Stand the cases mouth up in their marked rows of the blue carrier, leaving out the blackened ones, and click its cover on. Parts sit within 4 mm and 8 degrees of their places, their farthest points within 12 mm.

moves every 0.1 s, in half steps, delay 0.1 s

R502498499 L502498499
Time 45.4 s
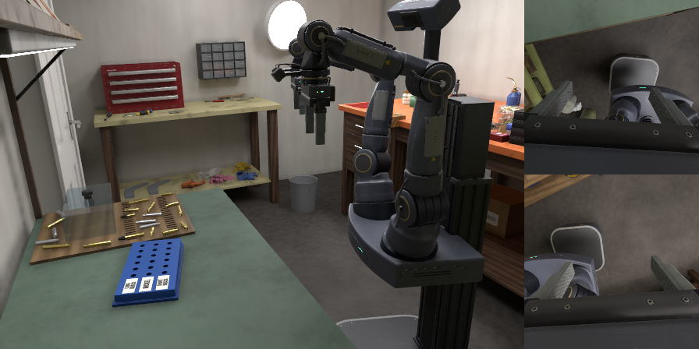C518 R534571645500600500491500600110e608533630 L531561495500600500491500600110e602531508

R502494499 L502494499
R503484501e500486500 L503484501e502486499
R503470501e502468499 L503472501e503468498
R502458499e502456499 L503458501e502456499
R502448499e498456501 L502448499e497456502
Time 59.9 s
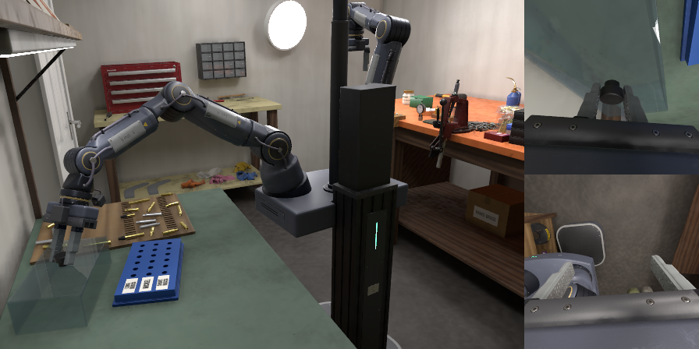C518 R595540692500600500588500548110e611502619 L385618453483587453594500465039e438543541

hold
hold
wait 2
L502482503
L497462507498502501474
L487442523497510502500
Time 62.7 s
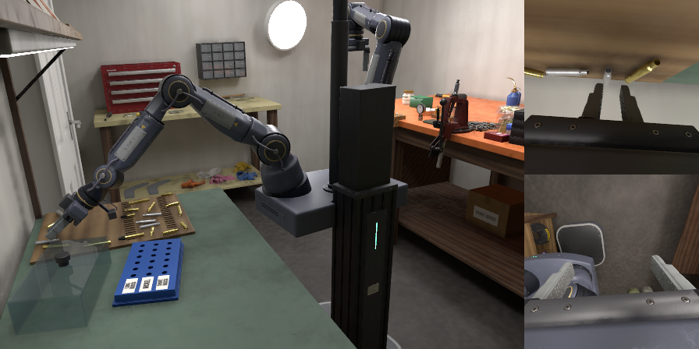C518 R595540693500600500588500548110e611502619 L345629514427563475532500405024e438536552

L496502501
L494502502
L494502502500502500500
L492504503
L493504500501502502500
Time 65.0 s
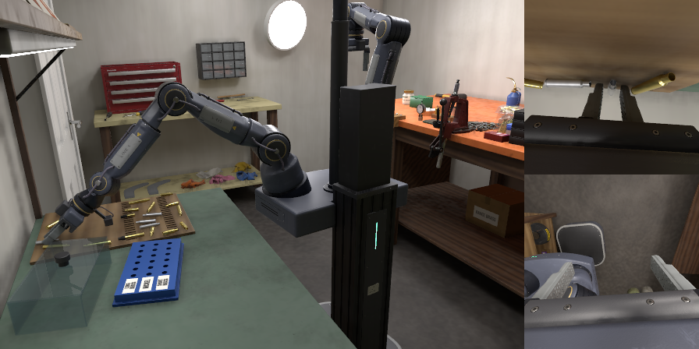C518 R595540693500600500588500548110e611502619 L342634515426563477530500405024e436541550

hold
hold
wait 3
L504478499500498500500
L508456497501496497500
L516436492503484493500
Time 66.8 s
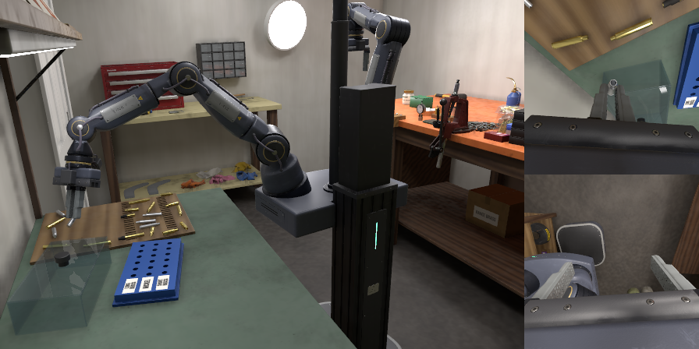C518 R595540693500600500588500548110e611502619 L375610499493593464599501484010e444529554

L586492464539418505500
L581494467537420512500
L580494465534418518500
L576496463530420523500
L576498459528418527500
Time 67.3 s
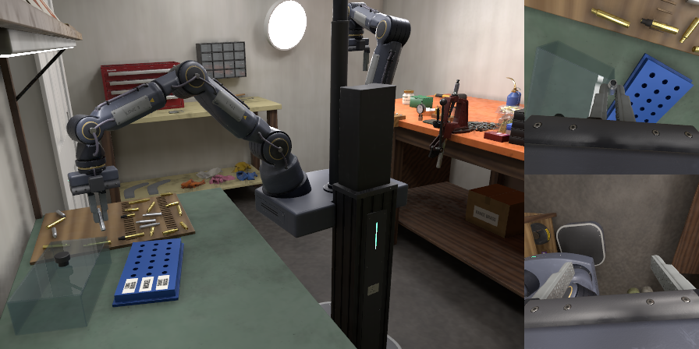C518 R595540692500600500588500548110e611502619 L397609489500600499582501557010e449527544

L571500459523420530500
L572502457518420534500
L571506455513420537500e536474500
L569510452507420539500
L566518451501420538500
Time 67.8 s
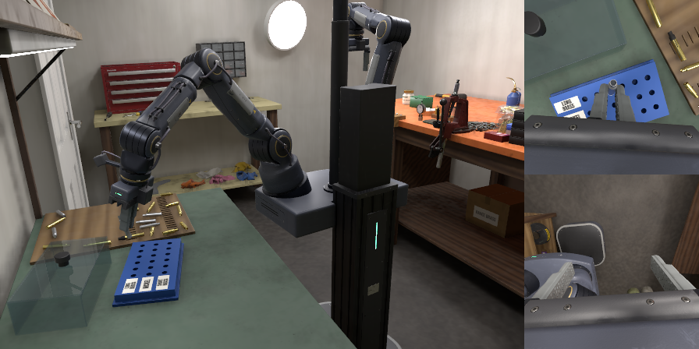C518 R595540692500600500588500548110e611502619 L416610478466594507520500598010e460520540

L565526449496422537500
L556538458492434532500
L544546468491450523500e494510484
L529546478494468513500e482518483
L512534489497486507500e479520487
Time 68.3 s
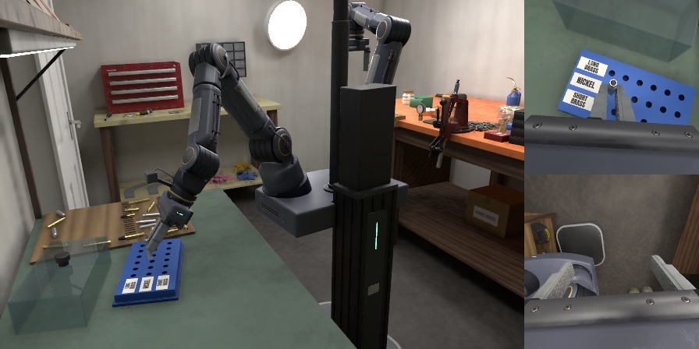C518 R595540692500600500588500548110e611502619 L432618466445579475458500591010e465519538

L505518497498494501500e487514494
hold
hold
hold
hold
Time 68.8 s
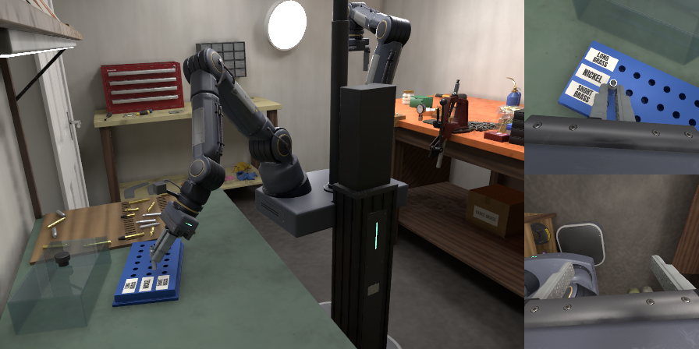C518 R595540692500600500588500548110e611502619 L433623464445578470452500588010e462521537

hold
L498498501
hold
hold
L500500500
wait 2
L496496501501500502500
L493492500501502502500
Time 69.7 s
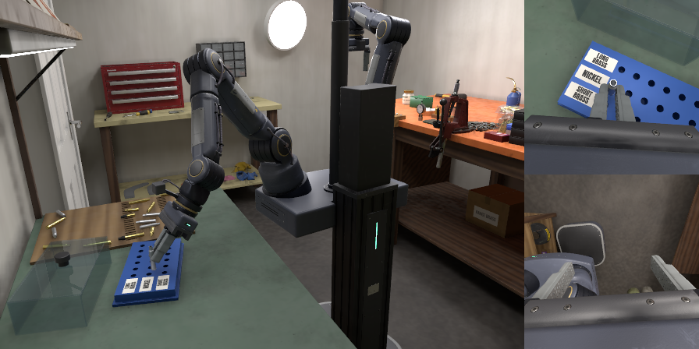C518 R595540692500600500588500548110e611502619 L433623464445578470452500588010e462521536

L488496501
L487502499500502500500
L489510498500502500500
L494512499
hold
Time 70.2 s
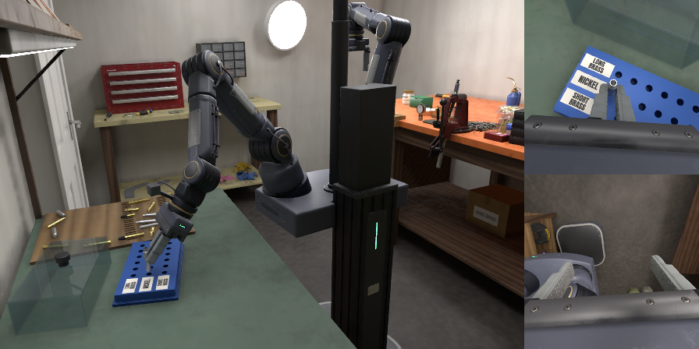C518 R595540692500600500588500548110e611502619 L430624464444578471454500589010e461522536

hold
L501500502
hold
hold
L502500499
L502504499
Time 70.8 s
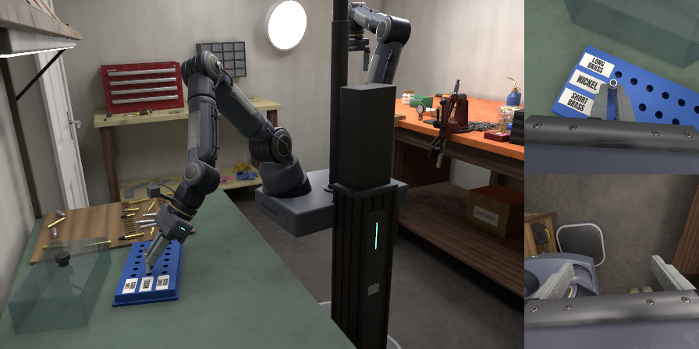C518 R595540692500600500588500548110e611502619 L429625464444578471453500589010e460523535

L501506502
L501508502
L501510502
L500510500
L500510500
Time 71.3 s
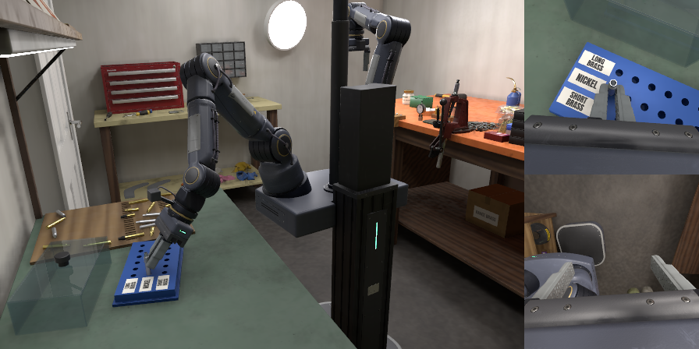C518 R595540692500600500588500548110e611502619 L430627464444578471453500589010e460524534

L501510502
L501512502
L500510500500500500510
L502506499500500500509
hold
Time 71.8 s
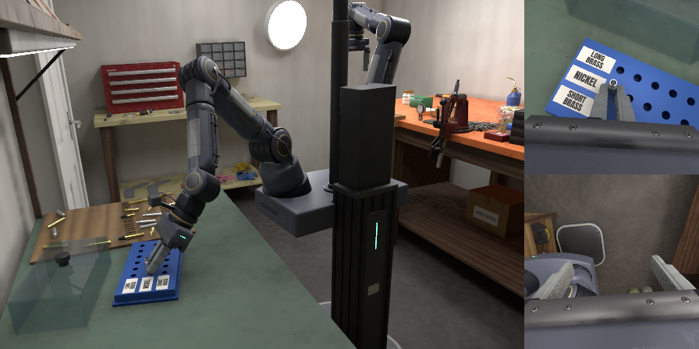C518 R595540692500600500588500548110e611502619 L430630464444578471453500589010e459526533

L501498502
hold
hold
hold
hold
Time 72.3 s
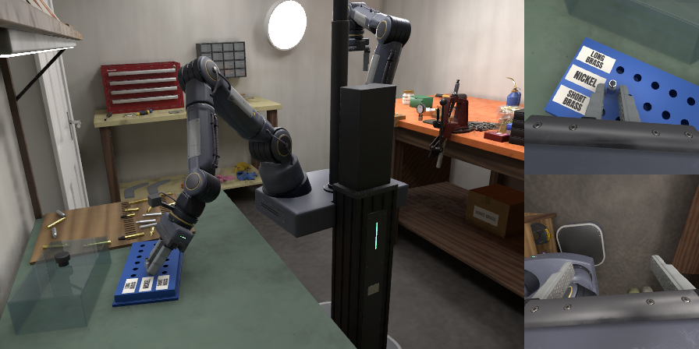C518 R595540692500600500588500548110e611502619 L430630464444578471453500588019e459526533

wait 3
L509488506
L517474515501502497505
L525456534503504491500
L524444554509506482500
L514446575514506471500
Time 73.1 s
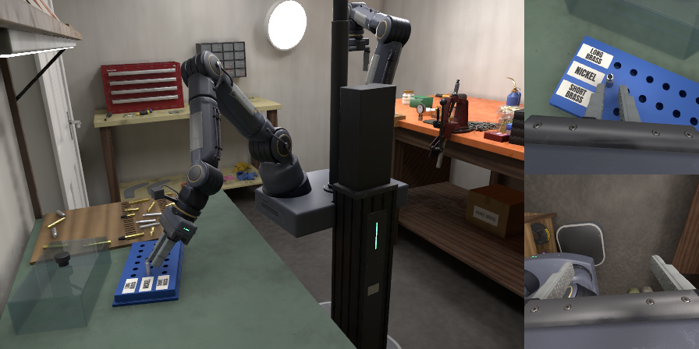C518 R595540692500600500588500548110e611502619 L433625468446580473455500589019e461521537

L501456588519508463500
L488466597522510457500
L479476598521512452500
L470484602519512449500
L464490604519512446500
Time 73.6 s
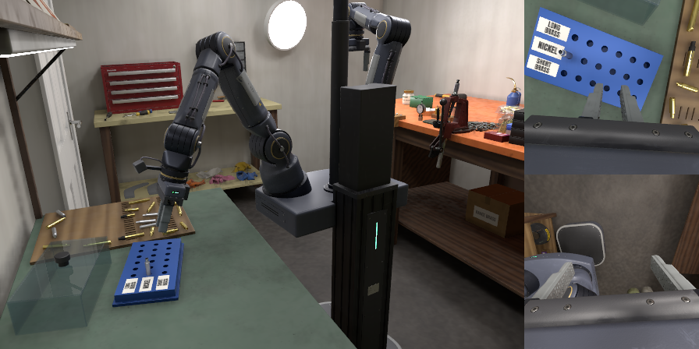C518 R595540693500600500588500548110e611502619 L432614491475596491462499593024e469510554

L455494609520512443500
L452500609518512444500
L451506607518512444500
L450510605517512443500
L451518600515512444500
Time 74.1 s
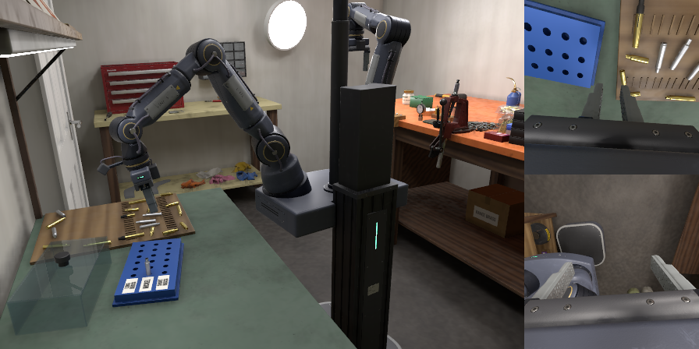C518 R595540693500600500588500548110e611502619 L420614518524597507473500596024e458516557

L454530596514512445500
L459542583511512452500
L467552563509510460500
L482552541507506474500
L492544520503502486500
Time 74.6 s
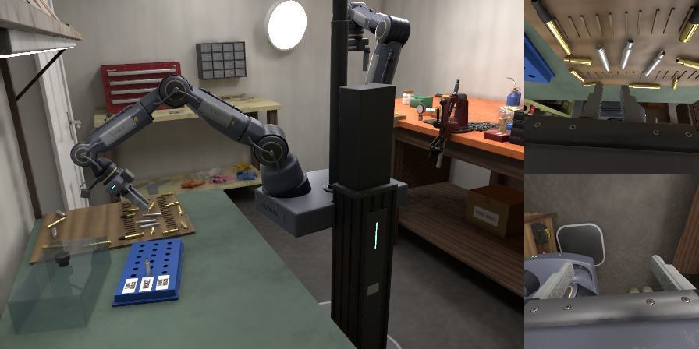C518 R595540693500600500588500548110e611502619 L408623542566574511484500599024e433541562

L498526508
L501510502502500499500
hold
hold
hold
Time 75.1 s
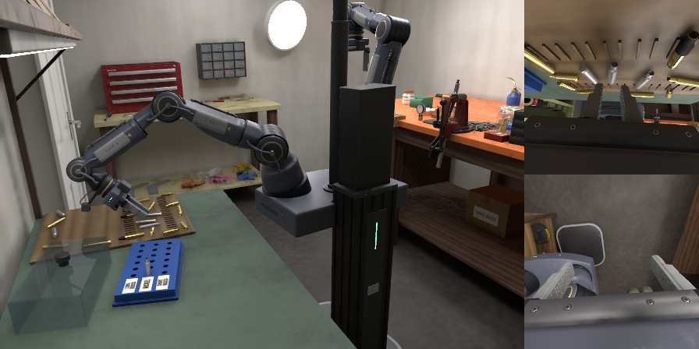C518 R595540693500600500588500548110e611502619 L407629544571569511485500599024e428550563

hold
hold
L503498498
hold
L504498499
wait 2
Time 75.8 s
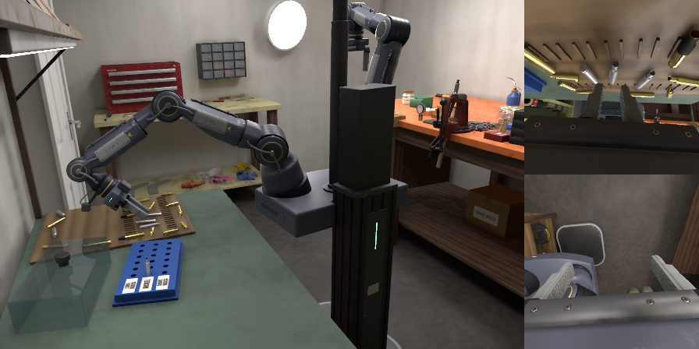C518 R595540693500600500588500548110e611502619 L407629544571569511485500599024e428549563

L497504499
L492510498500502500500
L493516497500504500500
L499520498
L500518500
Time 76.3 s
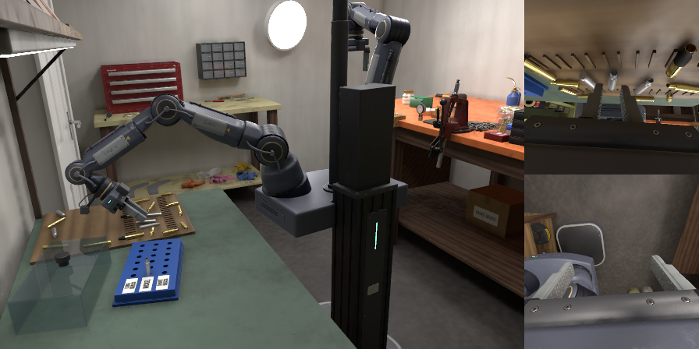C518 R595540693500600500588500548110e611502619 L406632544571569510486500599024e427552563

L503514501
L503508501
hold
hold
L502502499501500502476
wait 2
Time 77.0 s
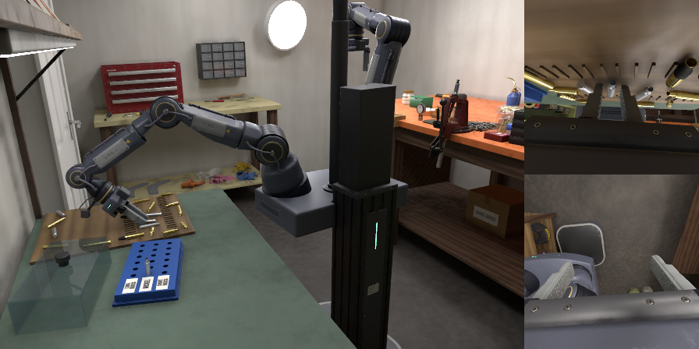C518 R595540693500600500588500548110e611502619 L405634544571569510487500599024e426554563

hold
hold
hold
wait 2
L506488494499496506500
L509474484497490514500
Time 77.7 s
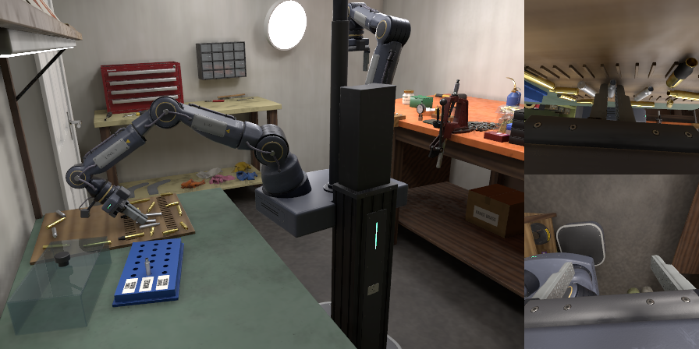C518 R595540693500600500588500548110e611502619 L405634544571570510486500599010e426554562

L514458464494478528500
L519450442489466541500
L524452417480454557500
L529460399473448564500
L533466387464444565500
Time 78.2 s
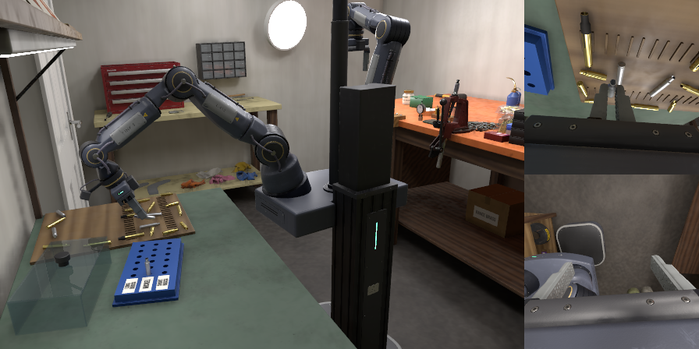C518 R595540693500600500588500548110e611502619 L410624529537591517458500591010e440532558

L534472378456442561500
L536478375449442556500
L539482371442444551500
L544488367436444545500
L544496372435444536500
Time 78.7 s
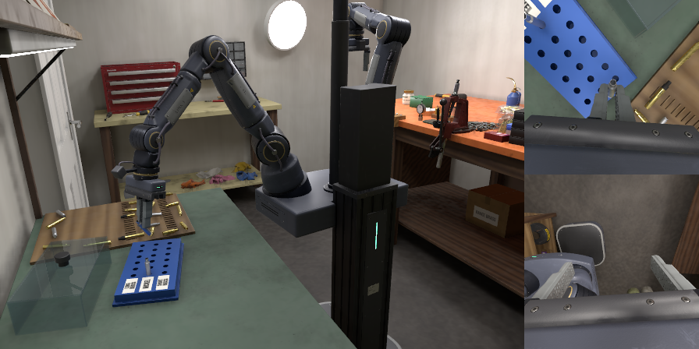C518 R595540693500600500588500548110e611502619 L419618496485596478417500556010e463512557

L539508390441452527500
L531520410450462519500
L521524438465474512500
L511522466479486504500
L504514485
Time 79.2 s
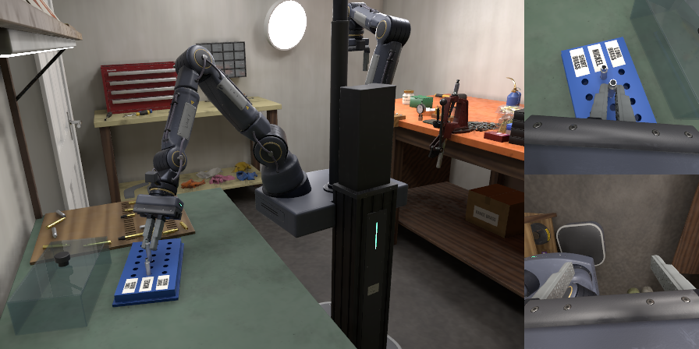C518 R595540693500600500588500548110e611502619 L428622472484574434403499523010e452519562

hold
L500500500500500500500
hold
hold
L501502502
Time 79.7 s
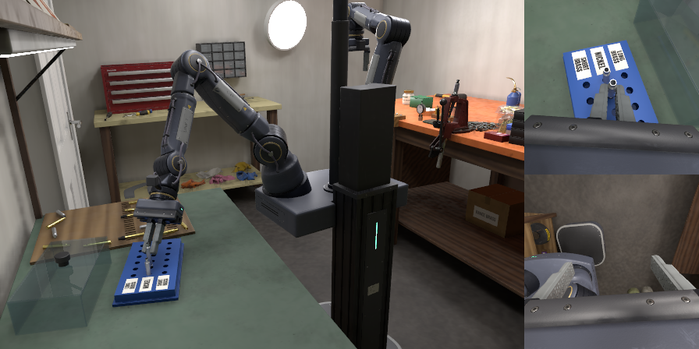C518 R595540693500600500588500548110e611502619 L428623471485572432402500521010e448523562

L501504502
L501508502
L500510500
L502510499
L502510499
